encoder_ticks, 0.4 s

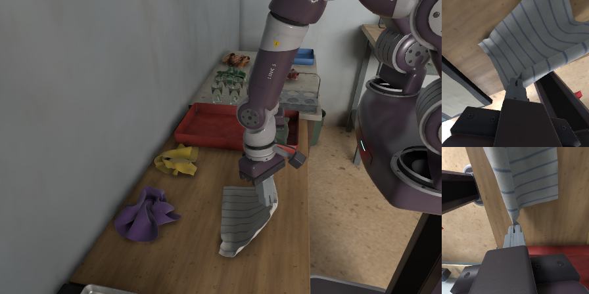R joints -21 29 31 101 0 26 -75, 365 -71 921, -12 -4 -99, 99 11 -12, 2. L joints -10 22 37 105 0 24 -26, 343 141 925, -15 2 -99, -58 -82 7, 3. Torso joints 776. Base. Camera 297 685 1419, 23 -81 -55, -97 -26 -2
1807,2379,2397,3199,2049,2346,1192,2,1939,2300,2469,3247,2053,2324,1748,3,776,0,0,2048

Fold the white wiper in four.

1799,2378,2404,3210,2049,2345,1184,0,1928,2304,2478,3258,2046,2329,1830,0,776,0,0,2048
